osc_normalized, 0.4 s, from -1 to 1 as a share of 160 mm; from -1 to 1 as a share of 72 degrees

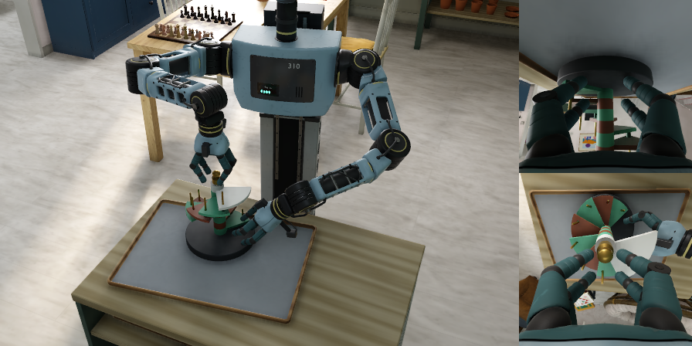R 500 -113 1039, 0 0 -100, 7 100 0, 29, tips 19 -23 131, 19 23 131, -19 22 131, -19 -22 131. L 493 -37 857, -9 -70 -71, 99 -13 0, 48, tips 19 32 132, 19 -32 132, -19 -32 131, -19 32 131. Base. Camera 1602 237 1889, -79 -16 -59, -20 98 -1

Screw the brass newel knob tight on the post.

[-0.048, 0.073, 0.002, 0.000, 0.001, 0.635, 0.47, 0.000, 0.000, 0.000, 0.000, 0.000, 0.000, 0.000, 0.000, 0.000, 0.000, 0.000, 0.000, 0.000, 0.000, 0.000, 0.000, 0.000, 0.000, 0.18, -0.004, 0.004, -0.007, 0.000, 0.006, -0.004, 0.000, 0.000, 0.000, 0.000, 0.000, 0.000, 0.000, 0.000, 0.000]
